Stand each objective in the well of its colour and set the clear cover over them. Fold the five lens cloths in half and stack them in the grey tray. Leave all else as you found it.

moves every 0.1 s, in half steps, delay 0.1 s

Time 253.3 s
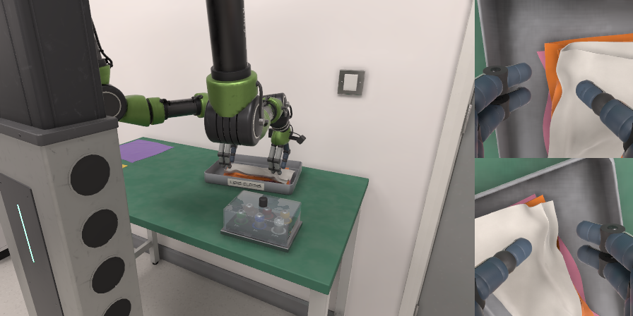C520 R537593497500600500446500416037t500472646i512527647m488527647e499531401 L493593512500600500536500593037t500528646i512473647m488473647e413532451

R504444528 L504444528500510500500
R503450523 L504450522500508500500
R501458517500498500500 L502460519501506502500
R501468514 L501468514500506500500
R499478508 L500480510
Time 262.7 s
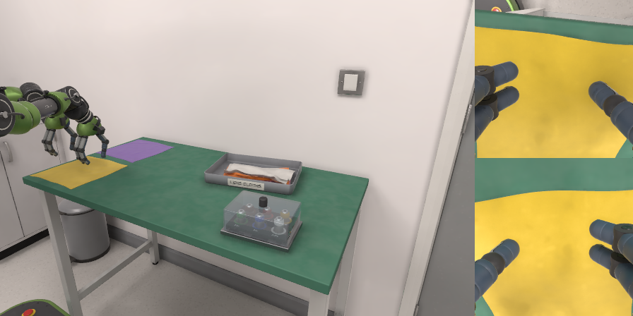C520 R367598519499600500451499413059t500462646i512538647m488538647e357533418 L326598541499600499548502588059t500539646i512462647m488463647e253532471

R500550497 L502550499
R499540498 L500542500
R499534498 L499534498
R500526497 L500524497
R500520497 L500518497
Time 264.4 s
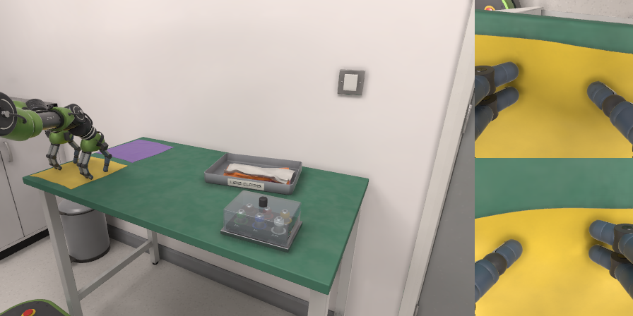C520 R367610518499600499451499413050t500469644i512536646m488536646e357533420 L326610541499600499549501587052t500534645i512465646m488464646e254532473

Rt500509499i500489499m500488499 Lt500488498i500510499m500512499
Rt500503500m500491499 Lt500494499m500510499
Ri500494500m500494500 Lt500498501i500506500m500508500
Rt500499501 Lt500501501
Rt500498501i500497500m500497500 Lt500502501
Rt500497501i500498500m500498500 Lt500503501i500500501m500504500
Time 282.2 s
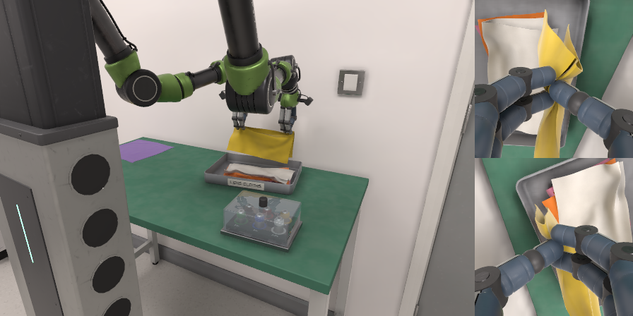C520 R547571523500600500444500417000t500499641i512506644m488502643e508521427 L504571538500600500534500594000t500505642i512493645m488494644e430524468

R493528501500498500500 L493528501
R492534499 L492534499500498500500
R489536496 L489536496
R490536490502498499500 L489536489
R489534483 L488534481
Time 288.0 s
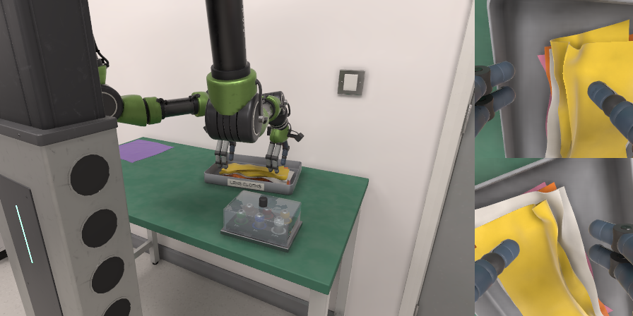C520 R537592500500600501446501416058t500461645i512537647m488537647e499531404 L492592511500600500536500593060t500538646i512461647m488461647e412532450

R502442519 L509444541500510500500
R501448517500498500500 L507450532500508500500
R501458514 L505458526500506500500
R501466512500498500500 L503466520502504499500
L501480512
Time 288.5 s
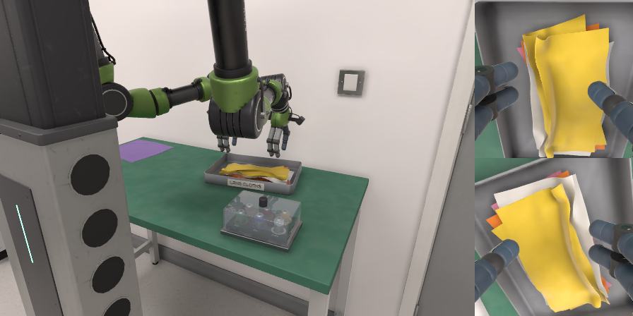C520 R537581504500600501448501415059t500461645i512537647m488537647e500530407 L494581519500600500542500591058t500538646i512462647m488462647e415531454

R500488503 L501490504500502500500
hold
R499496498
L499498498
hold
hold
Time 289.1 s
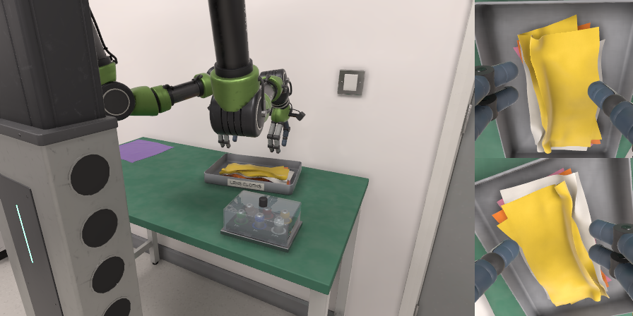C520 R538580505500600500448500415059t500461645i512537647m488537647e501530408 L494580520500600500543500591058t500538646i512462647m488462647e416531454

hold
L500498500
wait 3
R500506503t500503500i500497500m500497500 L500508500t500498500i500503500m500503500
R501516507t500505500i500496500m500496500 L503516500500498500500t500495499i500504500
R501524512t500503500i500497500m500497500 L504526502t500497500i500503500m500503500
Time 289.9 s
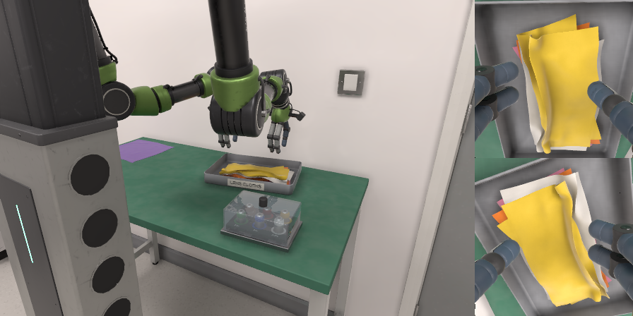C520 R538581506500600501448501415054t500464646i512535647m488535647e501529408 L494581520500600500542500591055t500536645i512464647m488464647e416531455

R501530514t500504499i500497499m500496499 L505532503502496499500t500496500i500503500m500503500
R502534519500502500500t500512497i500490498m500490498 L504538505500496500500t500488498i500510499m500510499
R500538520t500505500i500495500m500495500 L505540506502494499500t500495500i500505500m500505500
R502540522500504500500t500503501i500496501m500496501 L505542506t500497500i500505500m500505500
R502542522t500500501m500499501 L505544506500496500500t500498500i500503500
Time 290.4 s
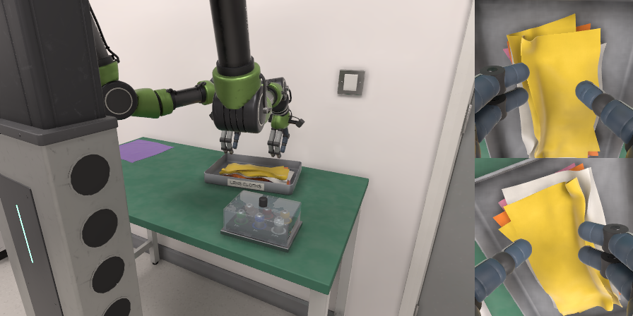C520 R538588510500600500447500415039t500472645i512528646m488528646e502528413 L496589522500600500539500592039t500528645i512472646m488471646e418530456

R503542520t500510498i500492499m500492499 L507544505500496500500t500489497i500509498m500509498
R503540520t500504500i500495500m500495500 L507542505500494500500t500496500i500505500m500505500
R502540516500502500500t500503501i500495500m500495500 L504540505t500498502i500504501m500504501
R501536514t500500501i500499500m500499500 L502538503500496500500t500499502i500503501m500503501
R500534510t500510497i500492498m500492498 L501536502502496499500t500497500i500504500m500504500
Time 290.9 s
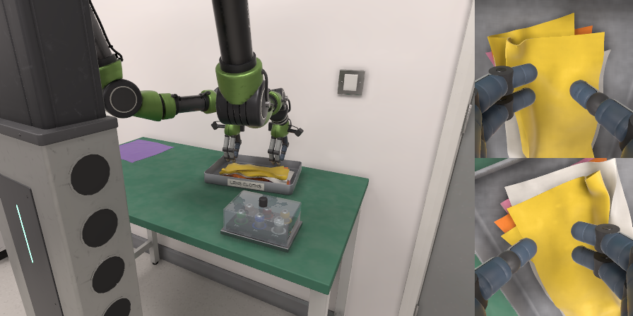C520 R539597514500600499446499416028t500477645i512522646m488522646e503526418 L497598523500600500536500593026t500522646i512479647m488478647e420530457

R499532506t500504500i500496500m500496500 L500532500502496499500t500497499m500503499
R500530503t500503501i500497501m500497501 L500528500502496499500t500489496i500508497m500508497
R500526500t500501502i500498501m500498501 L499524498500496500500t500496500i500504500m500504500
R500522500502500499500t500502500i500498500m500498500 L499522498
R499520498t500510496i500492497m500492497 L499518498500498500500t500500501i500501500m500500501
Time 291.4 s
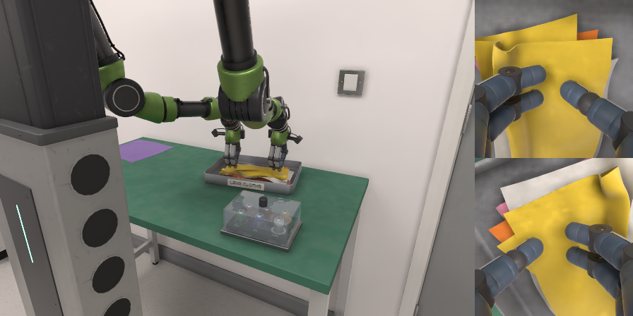C520 R539603515500600500446500416016t500483645i512517646m488517646e504525421 L497604523500600500534500594013t500515644i512485646m488484646e422529458

R499516498t500503499i500498499m500498499 L499516498t500489496i500509497m500508497
R499512498t500506498i500496499m500496499 L499512498t500499500i500502500m500501500
Rt500497501i500502501m500502501 L499508498500498500500t500497499i500503499m500503499
Rt500495502i500502502m500502502 Lt500501501i500500501m500501501
R500500500 L498500497t500501501i500500501m500500501
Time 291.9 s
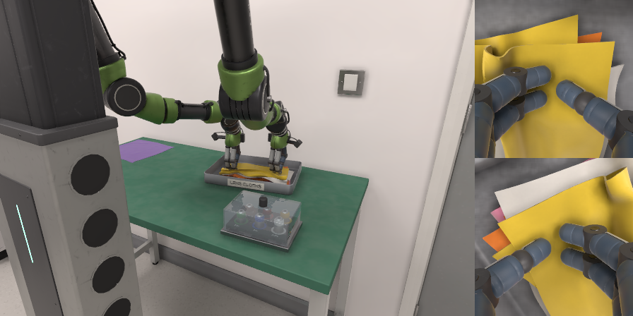C520 R539606515500600500446500416010t500487644i512514646m488514646e504524421 L497607523500600500533500594004t500510643i512489645m488488645e422529459

R498500501 L495500494t500502501i500499501
R498498504 L494500492t500502501
R497498505 L494500489t500502501
R497498505 L494500489m500499500
R495500504 L493500491t500502501i500499501
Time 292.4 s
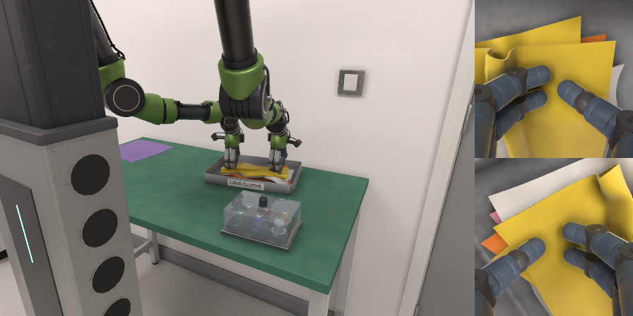C520 R539606516500600500446500416014t500484645i512515647m488515647e505524423 L496607522500600500533500595007t500512644i512489646m488488646e421529458

Rt500499501 L494500492
Lm500499501
R497498500 Li500499500
L499498498
hold
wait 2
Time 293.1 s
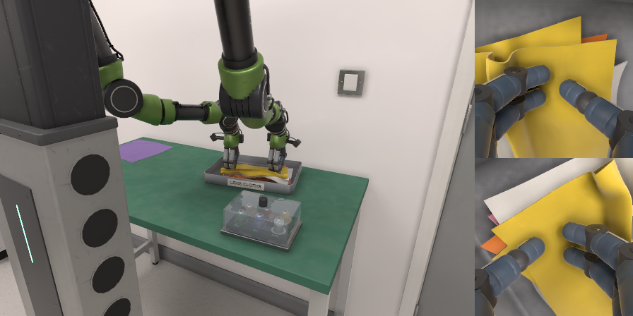C520 R538606517500600500446500416014t500484646i512515647m488515647e504524423 L496607521500600500533500595009t500513645i512488646m488487647e421530457

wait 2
Rt500500499
R499494498 L499496498
R499486498 L499490498
R499476498 L499484498
R499466498 L499478498
R499456496t500497501i500503500m500504500 L498472497
R498450491 L496468495t500502501i500497501m500498500
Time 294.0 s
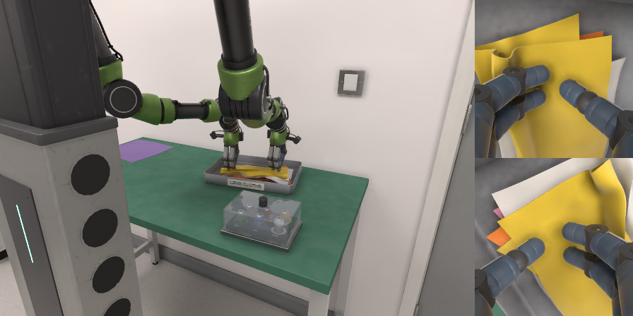C520 R538601517500600500446500416015t500483645i512516647m488516647e504525421 L496603521500600500532500595009t500513645i512488646m488486647e420530457

R495444484t500494501i500506500m500506500 L494468489t500507501i500493501m500494500
R491444476500498500500t500495500 L490472480t500507500i500493500m500494500
R488446469t500494500i500506500m500506500 L487480474t500506500i500494500m500495500
R488450469500496500500t500495500i500505500m500505500 L485488468m500497500
R488456471t500494500i500506500m500506500 L485494468
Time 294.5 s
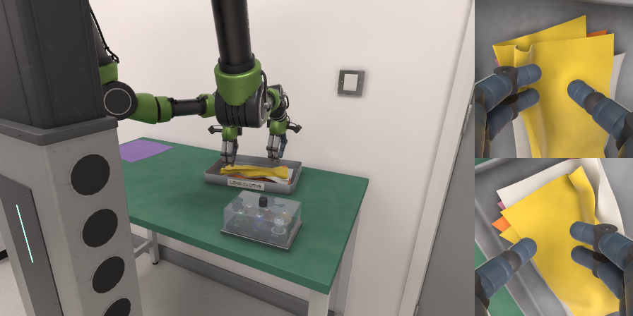C520 R537590512500600500447501415031t500475646i512524647m488524647e502527414 L494598518500600500533500595024t500521646i512480647m488480647e416531454

R489460473t500495500i500505500m500505500 L485496471
R491464476t500494500i500506500m500506500 L487496474
R493468478498498501500t500495500i500506500m500506500 L487498477
R494472482t500494499i500506499m500506499 L490498480
R493476485500498500500t500495499i500506499m500506499 L491498482
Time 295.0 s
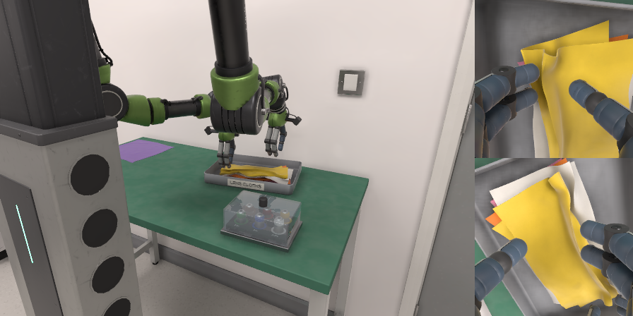C520 R535583508500600500448500415048t500467646i512532647m488532647e500529410 L491598512500600500533500595025t500522646i512479647m488479647e412532451

R493482488i500504500m500504500 L493498485
Rt500498500
hold
hold
hold
L498508501
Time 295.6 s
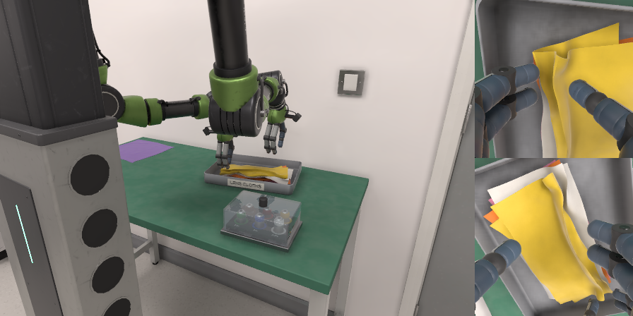C520 R535581506500600500448500414056t500463645i512536647m488536647e500530408 L491598511500600500533500595025t500522646i512479647m488479647e411532450

L498516501
L498524501
L498526501
L498526501
L497522502
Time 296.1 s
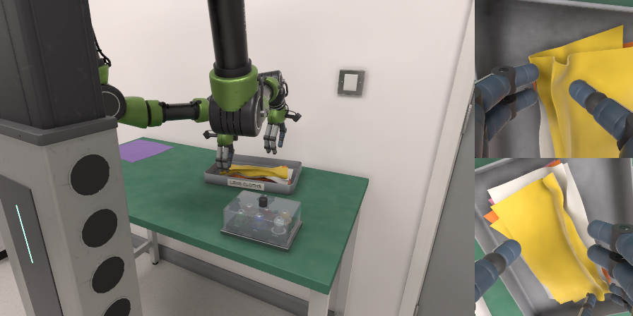C520 R535581506500600500448500414056t500463645i512536647m488536647e500530408 L491602511500600500532500595025t500522646i512479647m488479647e412532450

hold
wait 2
L499500498t500499500i500501500m500501500
Lt500495499i500503499m500503499
Lt500496500i500504500m500504500
Lt500496499i500504499m500504499
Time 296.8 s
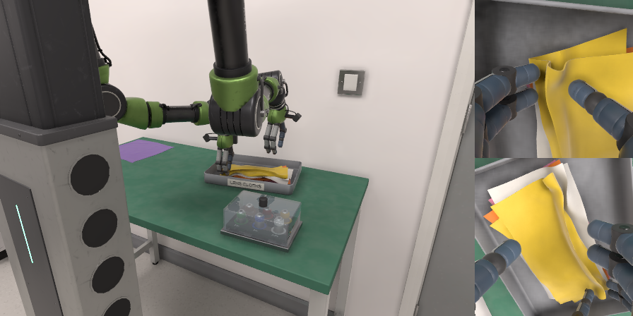C520 R534581506500600500448500414056t500463645i512536647m488536647e500530408 L490604512500600500533500595021t500519645i512481646m488481646e412532451

Lt500490497i500508498m500508498
Lt500498500i500501500m500501500
Lt500495498i500504499m500504499
Lt500502501i500499501m500499501
Lt500497499i500503499m500503499
Lt500493497i500506498m500506498
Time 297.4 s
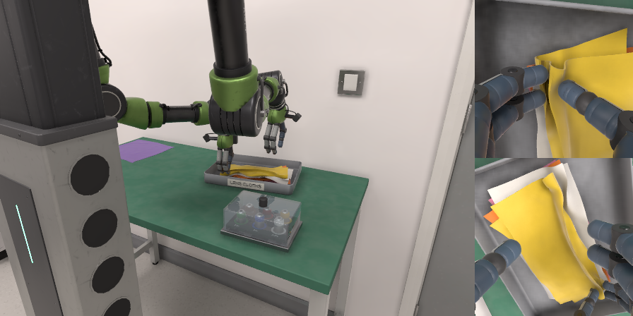C520 R535581506500600500448500414056t500463645i512536647m488536647e500530408 L490604512500600500533500595009t500513644i512487646m488486646e412532451

Lt500489495i500509497m500509497
Lt500484492i500513495m500513495
Lt500486493i500512495m500512495
Lt500486493i500512495m500512495
Li500512495
Lt500486493i500513495
hold
Lt500485492i500513494m500512494
Li500514494m500513494
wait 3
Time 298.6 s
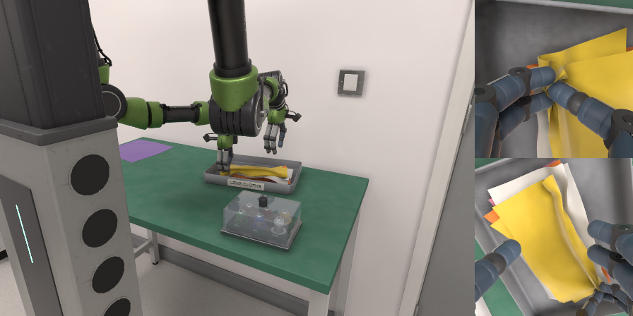C520 R535581506500600500448500414056t500463645i512536647m488536647e500530408 L490604512500600500533500595000t500505641i512493644m488493644e412532451

L496498495
L494498492
L491500489
L491500489
L490498487
L490498487
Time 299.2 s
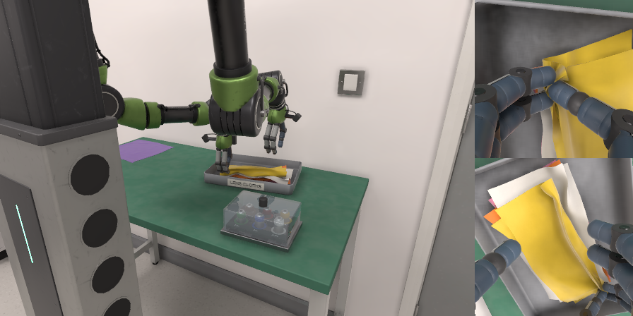C520 R534581506500600500448500414056t500463645i512536647m488536647e500530408 L489604510500600500533500595000t500505641i512493644m488493644e410532450

L490498487
L490500487
L491500489
L493500491
L495498494
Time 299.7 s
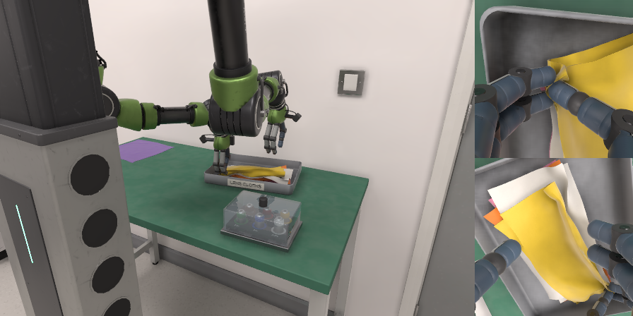C520 R534581506500600500448500414056t500463645i512536647m488536647e500530408 L487604508500600500533500595000t500505641i512493644m488494644e408533448

hold
hold
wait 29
L498500497i500513494
Lt500492496i500508496m500507497
L498498494t500504502i500498501m500497501
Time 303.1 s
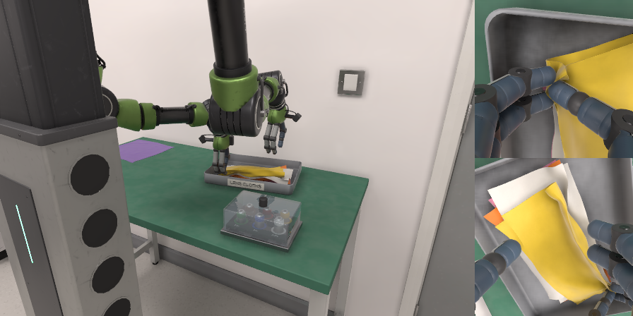C520 R535581506500600500448500414056t500463645i512536647m488536647e500530408 L487604507500600500533500595000t500505641i512493644m488494644e408533448

L498498494t500512504i500492502m500491503
L498498494t500514504i500490502m500489502
L498500494t500510503m500492502
L498498494t500505501i500495501m500495501
L498498494m500498500
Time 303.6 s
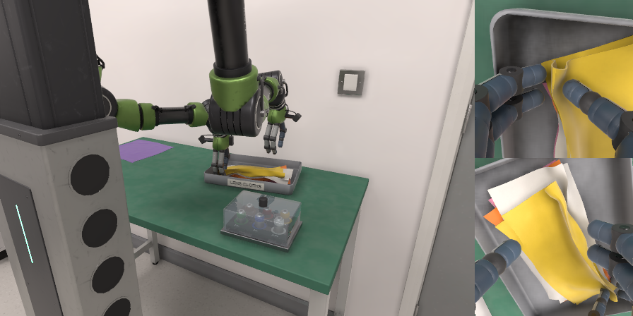C520 R534581506500600500448500414056t500463645i512536647m488536647e500530408 L487604507500600500533500595017t500518646i512484646m488483647e407533447

Li500499500
Rt500498500i500502500m500501500
R498494501 L499490498
R495490504i500501500 L499478498
R493486508m500501500 L499464498
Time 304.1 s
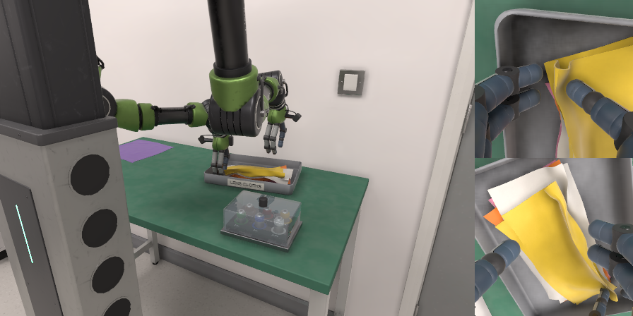C520 R534581506500600500448500414058t500462645i512537647m488537647e500529409 L487604506500600500533500595020t500519646i512482647m488482646e407533447

R490484510 L497454500
R488482514 L498444507500502500500
R487478515 L498438517t500503500i500497500m500497500
R485476517 L497436535500506500500
R485472520 L495436552500508500500t500503500i500496500m500496500
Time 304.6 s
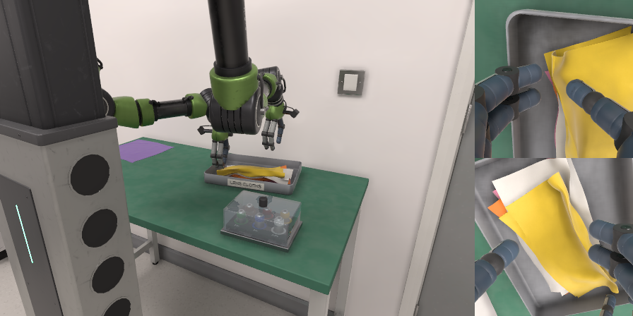C520 R532577509500600500448500414058t500461645i512537647m488537647e500529411 L486593508500600500533500594022t500521646i512481647m488481646e406533447

R483470521 L492438565500510500500t500504500i500495500m500495500
R483470521 L492438570500508500500
R483470521 L490440571500508500500t500506500i500494500m500494500
R483470521 L493438572500508500500t500503500i500497500m500497500
R483472521 L492442567501510502500t500506500i500494500m500494500
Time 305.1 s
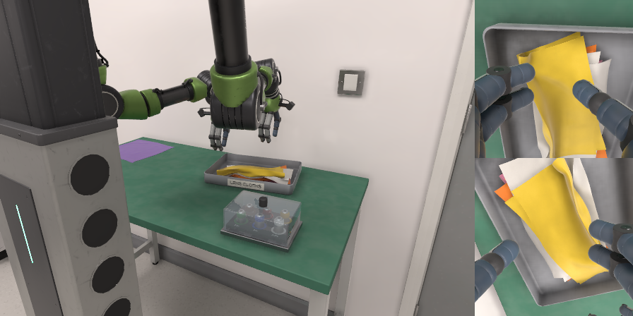C520 R529571514500600500448500414058t500461645i512537647m488537647e500527416 L485580522500600500539500592035t500527646i512474647m488474647e411532452

R484474518 L494444563501510502500t500503500i500497500m500497500
R485474517 L494450558500508500500t500507500i500493500m500493500
R487476515 L494454553500508500500t500503500i500497500m500497500
R487478513 L494458548502506499500t500507500i500493500m500493500
R490480513 L493462543502506499500
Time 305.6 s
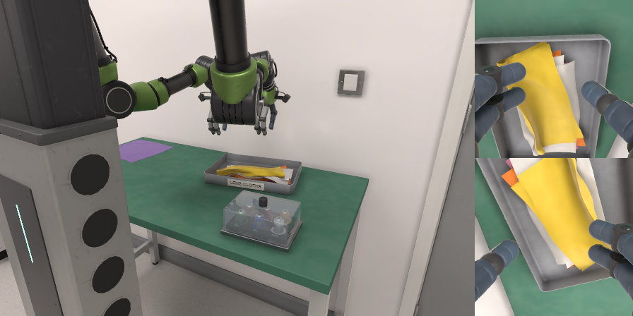C520 R526566518500600500448500414058t500461645i512537647m488537647e500526419 L484570535500600499545501589048t500533646i512468647m488468647e416530460

R489482511 L497464538502504499500
R490484510 L496468534500504500500
R491486507 L497472528500504500500
R493486508 L497478522
L498486514
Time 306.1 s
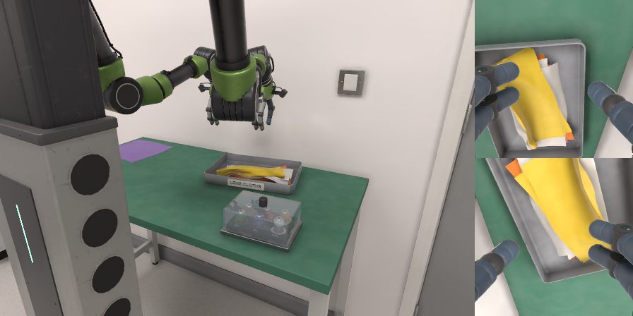C520 R524563521500600500448500414058t500461645i512537647m488537647e499525422 L483563543500600500548500588058t500538646i512463647m488463647e419528465

hold
hold
hold
hold
B499504500
B497510500
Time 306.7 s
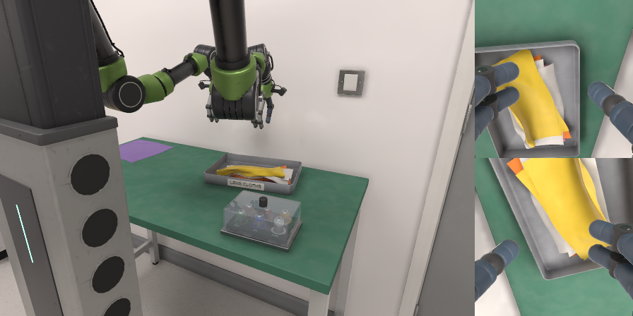C520 R524562521500600500448500414058t500461645i512537647m488537647e499524423 L483562544500600500548500588058t500538646i512463647m488463647e419528466

B494518500
L493498501500502500500 B492526500
B489533501
B487540501
B485546501
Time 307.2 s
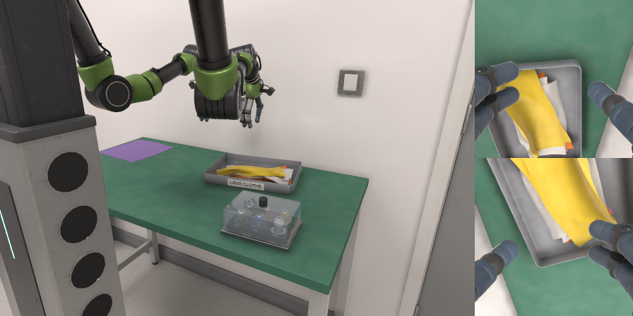C520 R509562525500600500448500414058t500461645i512537647m488537647e485524426 L468562548500600500549500587058t500538646i512463647m488463647e404528469

B484552501
B482557501
B480561501
B479565501
B478568501
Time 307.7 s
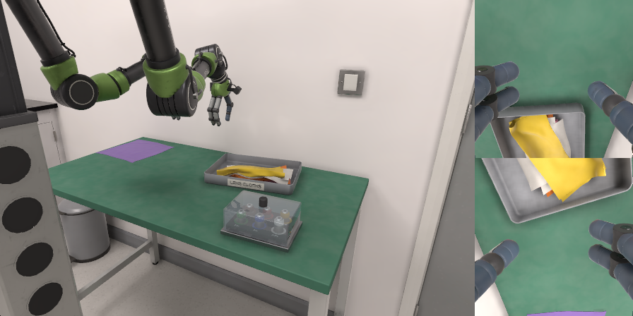C520 R479562533500600500449500414058t500461645i512537647m488537647e455524434 L438562556500600500549500587058t500538646i512463647m488463647e374528477

B478570501
B477571501
B477572501
B477571501
B478569502
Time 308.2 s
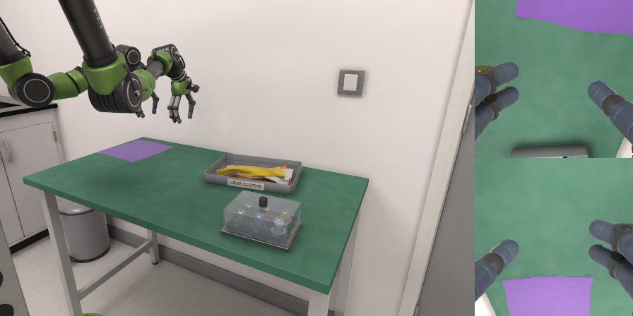C520 R441562543500600500449500414058t500461645i512537647m488537647e417524444 L400562566500600500548500588058t500538646i512463647m488463647e337528487

B479567502
B480564501
B481560501
B482556501
L502498496 B484551501
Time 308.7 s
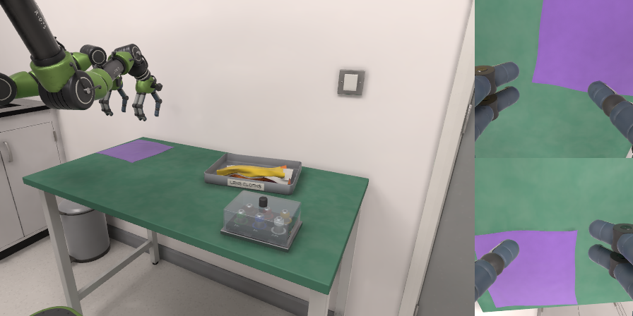C520 R407562552500600500449500414058t500461645i512537647m488537647e384524453 L366562575500600500548500588058t500538646i512463647m488463647e304528495

B486545500
B488538501
B490531501
B492523500
B495516500
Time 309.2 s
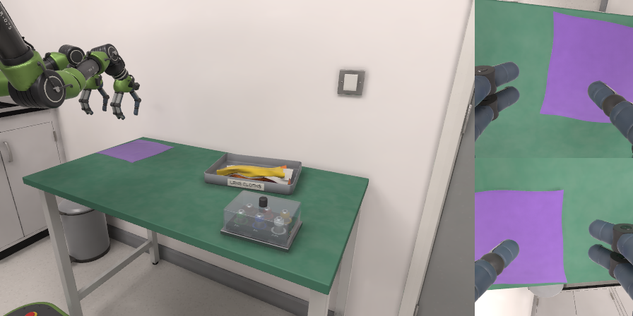C520 R388562557500600500450500414058t500461645i512537647m488537647e365524458 L346562579500600500548500588058t500538646i512463647m488463647e285528500

B497508500
hold
hold
hold
hold
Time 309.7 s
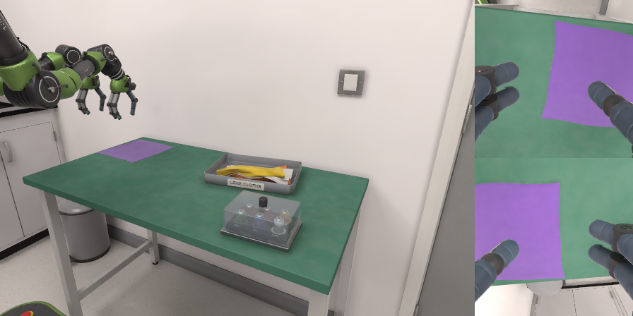C520 R387562557500600500450500414058t500461645i512537647m488537647e363524458 L345562579500600500548500588058t500538646i512463647m488463647e282528500

hold
R496500498 L496500498
R499510498e501510502 L499510498e502510503
R500526497e502526503 L500526497e502526503
R500546497e501542502 L500546497e501542502
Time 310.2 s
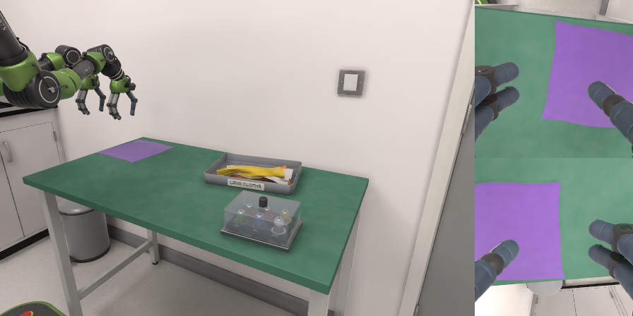C520 R386564557500600500450500414058t500461645i512537647m488537647e363526458 L345564580500600500548500588058t500538646i512463647m488463647e282530500

R500560497e501550502 L502558499e500550500
R500562497e501552502 L499560498e500552500
R499556498e501552502 L499556498e501552502
R499548498e501552504 L498550497e501552502
R499538498e502550506 L500538497e504552505
